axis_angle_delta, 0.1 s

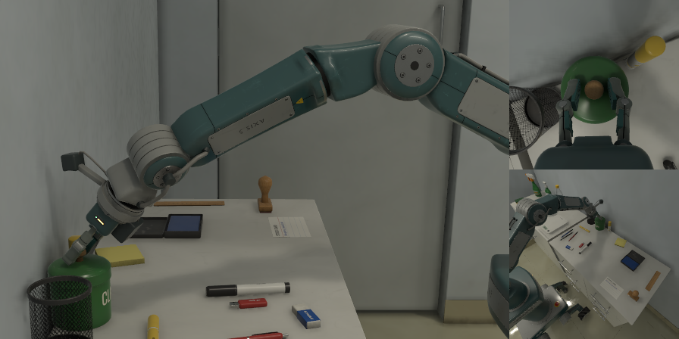R 792 78 106, 61 -21 -76, -32 -95 1, 31. Base. Camera 562 1057 482, -2 -97 -25, -100 2 1

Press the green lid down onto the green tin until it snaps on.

position: -0.1 0.1 0.4; rotation: -0.10 0.99 0.01 0.3
base: 0.0 0.0 0.0
